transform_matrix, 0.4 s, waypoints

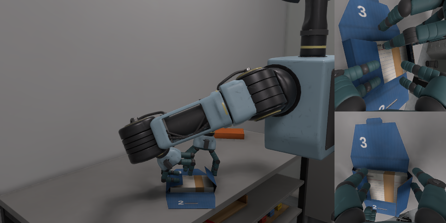R 447 -37 45, 9 15 -98, -71 -68 -17, 92, tips 19 -54 131, 19 54 131, -19 55 131, -19 -54 131. L 440 49 45, -23 -61 -76, -72 -42 56, 36, tips 19 26 110, 19 -26 111, -19 -27 111, -19 26 111. Base. Camera -268 865 496, 68 -70 -20, -72 -70 -1
right matrix: 0.698 -0.710 0.093 0.447 -0.715 -0.683 0.151 -0.037 -0.044 -0.172 -0.984 0.045; gripper: 0.092; thumb: 0.019 -0.054 0.131; index: 0.019 0.054 0.131; middle: -0.019 0.055 0.131; ring: -0.019 -0.054 0.131
left matrix: 0.659 -0.717 -0.228 0.440 -0.670 -0.422 -0.611 0.049 0.341 0.555 -0.758 0.045; gripper: 0.036; thumb: 0.019 0.026 0.110; index: 0.019 -0.026 0.111; middle: -0.019 -0.027 0.111; ring: -0.019 0.026 0.111
base: 0.000 0.000 0.000

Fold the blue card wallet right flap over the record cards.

right matrix: 0.697 -0.710 0.095 0.447 -0.715 -0.682 0.152 -0.037 -0.043 -0.174 -0.984 0.044; middle: -0.019 0.052 0.132
left matrix: 0.659 -0.716 -0.228 0.440 -0.670 -0.422 -0.611 0.050 0.341 0.556 -0.758 0.039; gripper: 0.037; index: 0.019 -0.026 0.110
